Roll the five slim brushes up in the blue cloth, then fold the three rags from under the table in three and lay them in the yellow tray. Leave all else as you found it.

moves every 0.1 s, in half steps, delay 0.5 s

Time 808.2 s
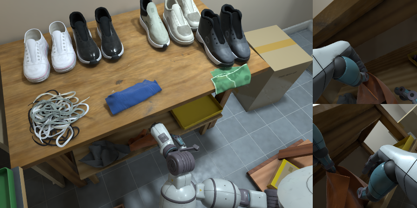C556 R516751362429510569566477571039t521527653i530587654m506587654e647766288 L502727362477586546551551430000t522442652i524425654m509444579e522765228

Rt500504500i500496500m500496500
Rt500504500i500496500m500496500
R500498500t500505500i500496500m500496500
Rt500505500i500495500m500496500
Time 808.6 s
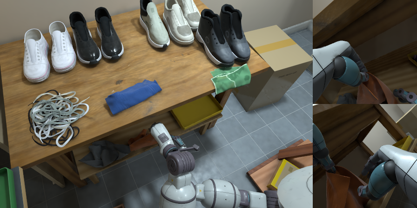C556 R516751361429511570567478571031t522531653i530583654m506583654e646767287 L502727362477586546551551430000t522442652i524425654m509444579e522765228

Rt500505500i500495500m500495500
Rt500505500i500495500m500495500
Rt499505500i500495500m500495500
Rt499505500i500495500m500495500
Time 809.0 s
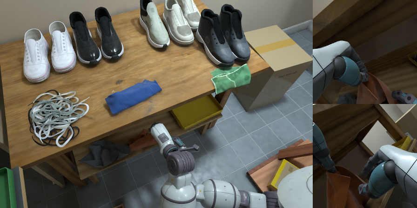C556 R516750361430512570567478571020t522537653i530577654m506577654e646767286 L502727362477586546551551430000t522442652i524425654m509444579e522765228

Rt500505500i500495500m500495500
Rt500505500i500495500m500495500
Rt500505500i500494500m500495500
Rt500505500i500494500m500495500
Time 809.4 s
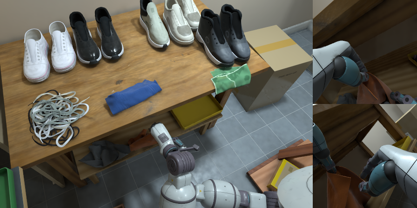C556 R516750361430512570567478571008t522543653i530571655m506571654e646767286 L502727362477586546551551430000t522442652i524425654m509444579e522765228

Rt500506500i500494499m500495500
Rt500505499m500499500
Rt501511496i500492497m500498498
Rt502516494i499488495m500495497
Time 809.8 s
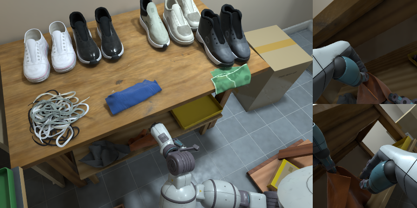C556 R516750361430512570567478571000t521548654i530566656m506565655e646767286 L502727362477586546551551430000t522442652i524425654m509444579e522765228

Rt502519493i499486495m500494497
Rt502519494
Ri499487495
hold
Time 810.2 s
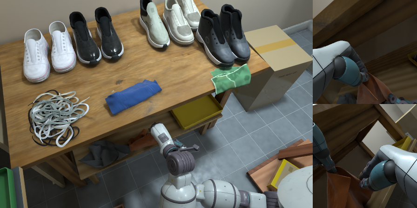C556 R516750361430512570567478571000t521548655i530565656m506563655e646767286 L502727362477586546551551430000t522442652i524425654m509444579e522765228

hold
hold
R505500503501500498500 L502498501500502500500
R510500505504502493500 L502498501500504500500
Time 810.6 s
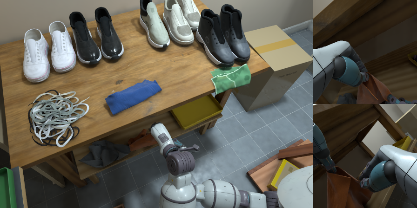C556 R516750361430512570567478571000t521549654i530562655m506561654e646767286 L502727362477586546551551430000t522442652i524425654m509444579e522765228

R513498509505502488500 L502500501500506500500
R515496508507500488500 L505500503501506502500
R518496511508500485500e521494521 L506500505501506502500e482496495
R520496513510502484500e523494522 L507500504500506500500
R521492515509502483500e523494520 L505500503500508500500
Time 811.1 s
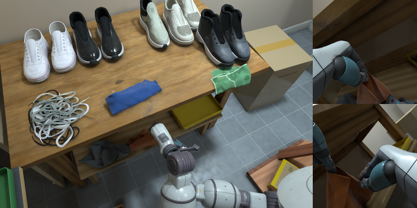C556 R517750362430512571567476570000t520549654i530562654m506561654e646767286 L503727362477586546550551430000t522442652i524425654m509444579e521765228

R523492514509502483500 L507500502498510501500
R524492516511500480500 L507498504499510502500
R524492516511500480500 L508500506501510502500
R526490517512502478500 L507500504500510500500
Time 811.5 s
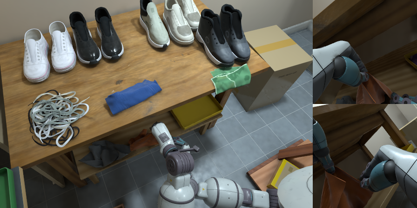C556 R521749364433516572564465568000t520549654i530561654m506561654e651766290 L504727363479586547546551428000t522442652i524425654m509444579e518765227

R526488517512502478500 L507500504500510500500
R525486520512502478500e529488529 L507498504501510502500
R525484520512502478500 L507500504499510502500
R522482518514502477500 L508500506498510501500
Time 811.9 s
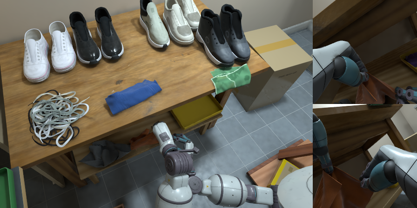C556 R525748367435520574559453565000t520549654i530561654m506561654e655765292 L506727363480586548541552425000t522442652i524425654m509444579e515764226

R520482517514502477500 L508500506500510500500
R517480516512502478500 L507498504501510502500
R517478516512500478500 L506498505501510502500
R515478516512500478500e524484530 L506498505500510500500
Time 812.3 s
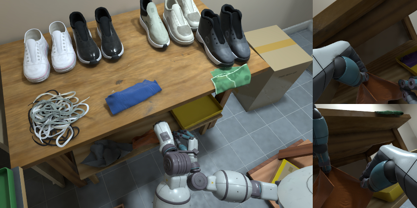C556 R531745371441524577550436559000t520549654i530561654m506561654e662762298 L508727365483586549534552421000t522442652i524425654m509444579e510762225

R513480515511502480500e519484530 L507500504500510500500
R512480513511502480500 L506500505499510502500
R510480514511502480500 L506500505499510502500
R510480514511502482500 L507500504500508500500
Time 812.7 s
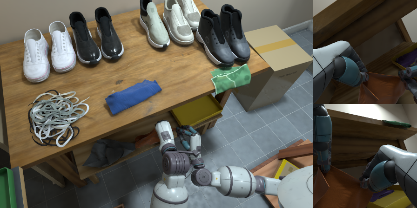C556 R535741374445527579540425553000t519549654i530560654m506561654e666760302 L509727366486586550528552419000t522442652i524425654m509444579e507761225

R507482510510500484500 L505500503500506500500
R507484508508500485500 L505500503500506500500
R505486509506500486500 L505500503500506500500
R504488507507502488500 L503500503500506500500
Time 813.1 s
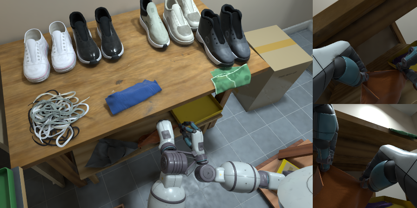C556 R538736377451528583527415545000t519549654i530560654m505561654e671757308 L511727367488586550520552417000t522442652i524425654m509444579e502759225

R504490505506500492500 L503498503500506500500
R501494504503500495500
hold
hold
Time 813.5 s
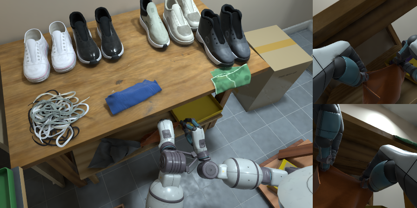C556 R540733379455529584518410540000t519549654i530560654m505561654e673755311 L512727367490586551517552416000t522442652i524425654m509444579e501759225

hold
hold
hold
hold
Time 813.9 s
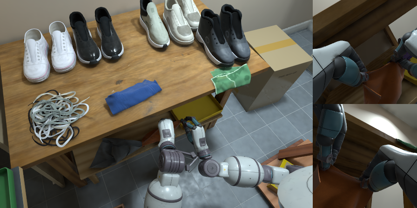C556 R540731380457529585513408537000t519549654i530560654m505561654e675754312 L513727368492586551514552416000t522442652i524425654m509444579e498758225

Lt501495498i501507498
Lt500497499i500504499
Lt500499500i500502500
Lt500499500i500501500m500500501
Lt501500500m500500502
Li500501500m500501504
Lm500501504
Lt500500501m500501504
Li500500499m500500504
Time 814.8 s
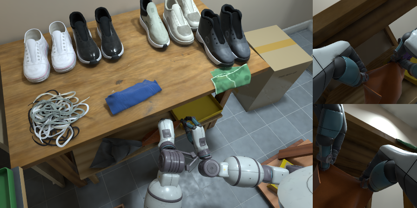C556 R540731380457529585513408538000t519549654i530560654m505561654e675754312 L513727368492586551514552416000t521444652i524424654m509444579e498758225

hold
Lt500499499m500500503
Li500501500
hold
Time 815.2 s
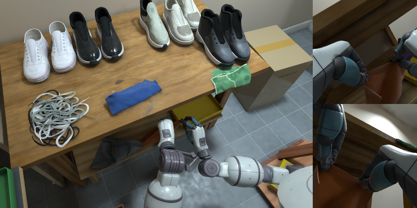C556 R540731380457529585513408538000t519549654i530560654m505561654e675754312 L513727368492586551514552416000t522445652i524424655m509446583e498758225

Lm500500501
hold
Lm500500501
L498500499501498502500
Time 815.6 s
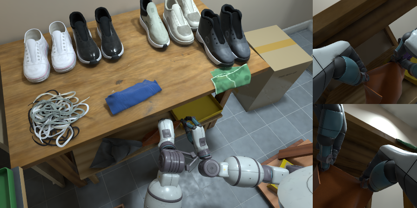C556 R540731380457529585513408537000t519549654i530560654m505561654e675754312 L513727368492586551514552416000t522445653i524424654m509446587e498758225

L494500495501496502500
L493500496500494500500
L493498496500494500500
L493498496500494500500
L492498494500492500500
L490500495501492502500
L490500495501492502500
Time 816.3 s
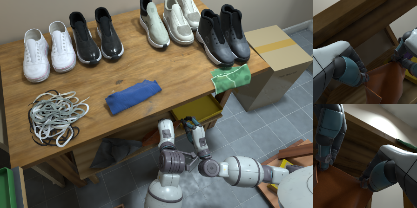C556 R540731380457529585513408538000t519549654i530560654m505561654e675754312 L512727367490585551516552416000t522445653i524424654m509446588e500758224

L490500495500492500500
L490500495500494500500
L490498495501494502500
L490498495502492501500
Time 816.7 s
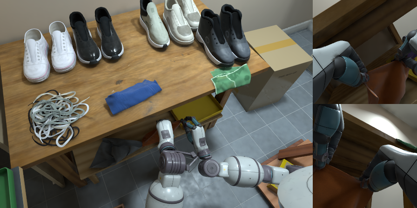C556 R540731380457529585513408538000t519549654i530560654m505561654e675754312 L511726367488585551520552417000t522445653i524424654m509446588e501759224

R502500499 L493498496502494499500
L495500497500496500500
R500500500
hold
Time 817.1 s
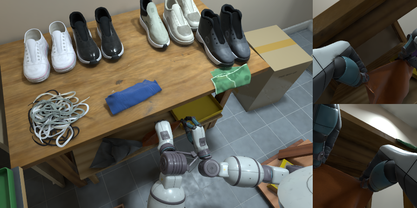C556 R540731380457529585513408538000t519549654i530560654m505561654e675754312 L508726365486585550524552418000t522445653i524424654m509446588e503760224

hold
hold
hold
hold
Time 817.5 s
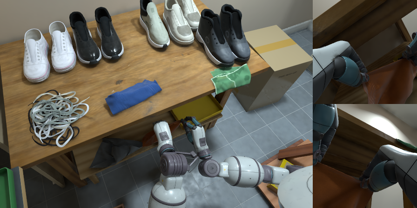C556 R540731380457529585513408537000t519549654i530560654m505561654e675754312 L507726365483585550527553420000t522445653i524424654m509446588e506761223

hold
hold
hold
hold
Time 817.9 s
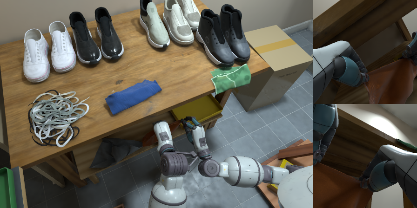C556 R540731380457529585513408537000t519549654i530560654m505561654e675754312 L507726365483585550527553420000t522445653i524424654m509446588e506761224

hold
hold
hold
hold
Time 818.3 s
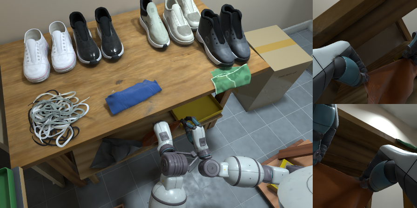C556 R540731380457529585513408537000t519549654i530560654m505561654e675754312 L507726365483585550527553420000t522445653i524424654m509446588e506761224

hold
Lt500498500i500502500
Lm500500499
Lm500500498
hold
Lm500500498
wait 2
R500506500 L500506500
R500512500 L498512499
R500516500499500496500e504498505 L495516497500498500500
R500516500498498494500 L495516497
R500516500498498494500 L493516496502498499500
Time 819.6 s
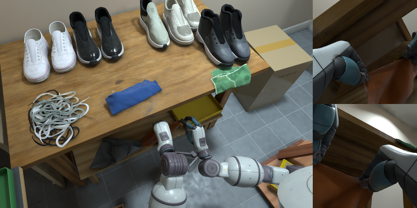C556 R540731380457529585513408537000t519549654i530560654m505561654e675754312 L507726365483585550527553420000t522445653i524424655m509446586e506761224

R500514500498498494500 L490514495
R501512502498498492500 L489510493500498500500
R502510501495498491500 L490508495500496500500
R502506499496498493500 L490506495
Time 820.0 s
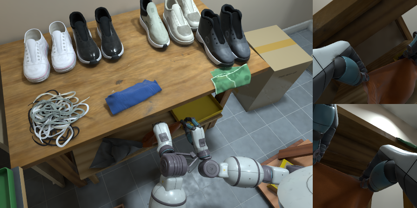C556 R540734380457530585512408538000t519549654i530560654m505561654e675754313 L506729364483585550528553420000t522445653i524424655m509446586e506761222

R500502500498498492500 L490506495502498501500
R498502501498498492500 L490502495502498501500t499500500i500501500m500500507
R498500501496500493500 L490502495t499504500i500503500
R500500500496500493500 L491500497500498500500
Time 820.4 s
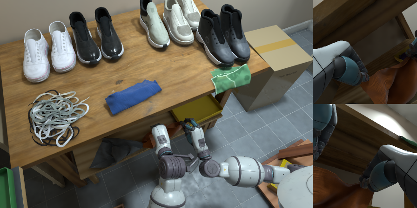C556 R540737380457533584507408540000t519549654i530560654m505561654e676753313 L504731363482585550529553420000t522444653i524425654m509446586e507761219

R500500500498498494500 L493500496500496500500i500504500
Li500504500
R500500500499500498500
Li500504500
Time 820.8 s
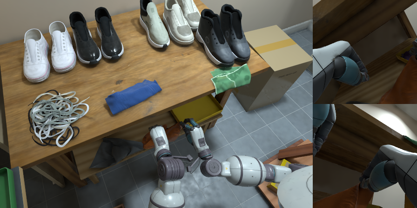C556 R540738380458538583501409542000t519549654i530560654m505562654e678753314 L502732362481584551530555422000t522444653i524425655m509446589e508762216

Li500504500
L500500500i501505500
Lt501497499i501503499
Lt501495499i501504498m500500497
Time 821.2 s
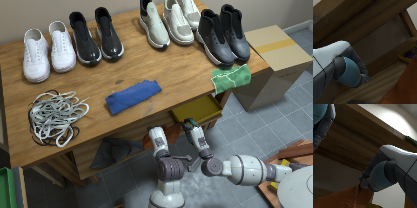C556 R540738380459540582498410543000t519549654i530560654m505562654e678752314 L501732361480584551531555422000t521448653i524430655m509446593e508762216

Lm500500496
hold
Li500504499m500500496
hold
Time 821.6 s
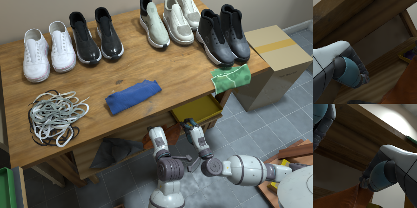C556 R540738380459540582498410543000t519549654i530560654m505562654e678752314 L501732361480584551531555422000t521449653i525432656m509446593e508762216

Lt500498499i500502500
Lt500511502i499486503m499501511
Lt500525504i498465503m498489541
Lt500551502i503451500m497455562
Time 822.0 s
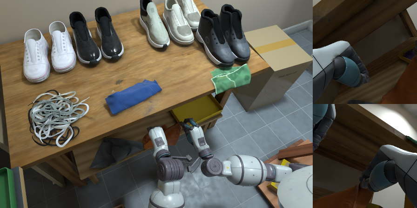C556 R540738380459540582498410543000t519549654i530560654m505562654e678752314 L500732361480584551531555422000t521448653i525432655m509446589e508762216

Lt502545500i504456496m498426552
Lt501538495i506473495
Lt500521495i504487497m500467504
Lm500488500
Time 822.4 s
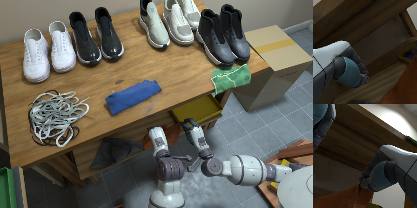C556 R540738380459540582498410543000t519549654i530560654m505562654e678752314 L500732361480584551531555422006t521458655i523417658m508447602e508762216

Lm500495500
hold
Lt500501500
hold
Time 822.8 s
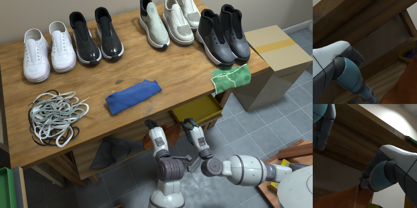C556 R540738380459540582498410543000t519549654i530560654m505562654e678752314 L500732361480584551531555422113t522508653i529375655m506375655e508762216

hold
hold
L493506496t500497501i500503501m500503500
L488514493t500494502i500507501m500506500e484492482
L480522489498502499500t500491501i500510500m500509500e479490473
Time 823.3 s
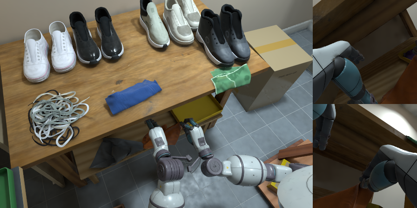C556 R540738380459540582498410543000t519549654i530560654m505562654e678752314 L500732361480584551531555422119t521514652i530372654m506370655e508762216

L475528487t500489501i500510500m500511500e483492470
L473530485498502499500t500489500i500509499m500511500
L475530485t500490500i500509500m500511500
L475528485498500499500t500492500i500504500m500505500
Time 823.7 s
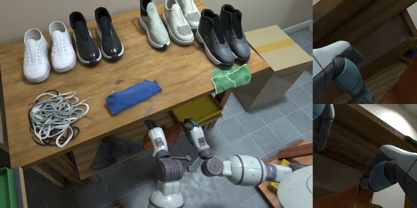C556 R540738380459540582498410543000t519549654i530560654m505562654e678752314 L500733361480584551531554422119t521512652i530373655m506371655e508762215

L475530487498500499500t500497500i500503500m500505500
L473530485t500502500i501500500m500501500
L473530485498502499500t500498500i500503500m500502500
L475528485496502499500t500501500i500501500
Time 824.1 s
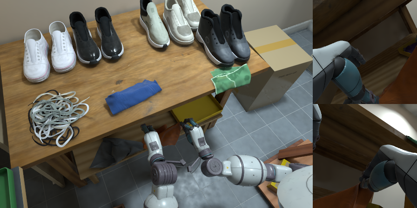C556 R540738380459541582498410543000t519549654i530560654m505562654e678752314 L494739358481585549531553421092t522499654i530387655m506385655e504760209

L473530485i499500500
L475530485498500499500t500496500i500503500m500503500
L475530487t500490500i500507500m500504499
L473530487498502499500t500486500i500509500m500505499
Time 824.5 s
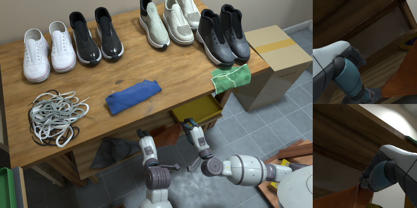C556 R540738380459540582498410543000t519549654i530560654m505562654e678752314 L489745355482586548531552420084t522495654i530391655m506390655e501758203

L473530485t500502500i500497500m500498500
L473528485498500501500
L475528485498500499500
L482522489t500503499m500499500
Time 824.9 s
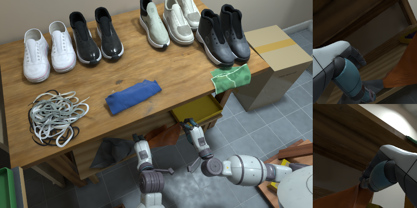C556 R540738380459540582498410543000t519549654i530560654m505562654e678752314 L483752352483587546530549418076t522490654i530395655m506393654e498755196

L487516491498500501500i500499500
L493508496
hold
hold
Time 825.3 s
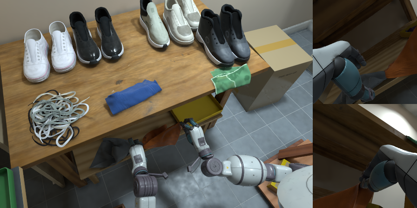C556 R540738380459540582498410543000t519549654i530560654m505562654e678752314 L478758349484588545530548418078t522491654i530393655m506392654e495753192

hold
L498504509500502500500
L494510516499504498500
L490516524498506499500
